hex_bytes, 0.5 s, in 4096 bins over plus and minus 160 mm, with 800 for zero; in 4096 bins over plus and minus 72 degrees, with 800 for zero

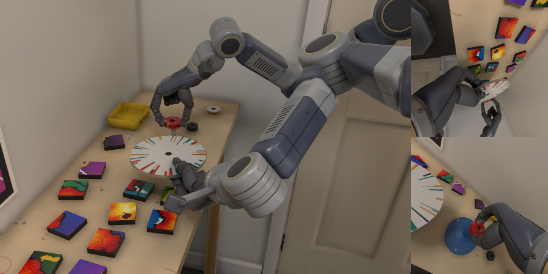R -61 436 804, -1 100 0, -99 -1 16, 33, tips 15 22 124, 24 70 126, 7 70 125, -10 41 58, -21 40 52. L -36 417 587, -48 -5 88, 3 -100 -5, 0, tips 15 -39 124, 24 -53 126, 6 -53 125, -10 -43 56, -22 -42 51. Camera 529, 2 51 86, 100 -4 0

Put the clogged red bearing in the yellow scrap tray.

63CA1D7898058089D7CE28008008008008008008008008007F480A7F980080080080A7F9802800800800FFA800800800800800800800800800800800800800800800
